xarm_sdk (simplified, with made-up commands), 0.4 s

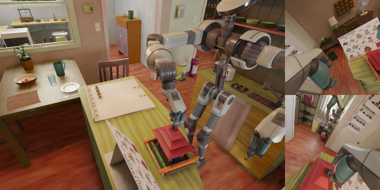R 680 322 262, 0 0 -100, 19 98 0, 11, tips 21 36 153, 23 80 154, 9 54 92. L 579 632 349, 1 0 -100, -98 -20 0, 15, tips 21 -33 153, 23 -83 155, 8 -54 93. Base. Camera 1108 766 822, -40 -72 -56, -88 47 2
right.set_servo_cartesian([679.5, 322.0, 262.4, -179.9, 0.0, 168.8])
right.set_gripper_position(79)
right.move_thumb(21.2, 35.6, 153.0)
right.move_index(23.3, 80.3, 154.2)
right.move_middle(8.6, 54.0, 92.0)
left.set_servo_cartesian([579.3, 632.5, 348.6, -179.7, -0.2, -78.4])
left.set_gripper_position(107)
left.move_thumb(21.4, -33.0, 153.3)
left.move_index(23.1, -82.9, 155.0)
left.move_middle(8.2, -53.9, 93.1)
base.move(0.0, 0.0, 0.0)

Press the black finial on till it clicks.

right.set_servo_cartesian([681.0, 322.2, 260.7, -179.9, -0.1, 168.8])
right.set_gripper_position(136)
right.move_thumb(20.7, 30.2, 153.0)
right.move_index(22.2, 85.7, 154.2)
right.move_middle(8.6, 54.0, 92.3)
left.set_servo_cartesian([579.6, 632.6, 347.4, -179.8, -0.2, -78.4])
left.set_gripper_position(104)
left.move_thumb(21.3, -33.4, 153.3)
left.move_index(22.8, -81.9, 154.9)
left.move_middle(8.1, -54.0, 93.3)
base.move(0.0, 0.1, 0.0)
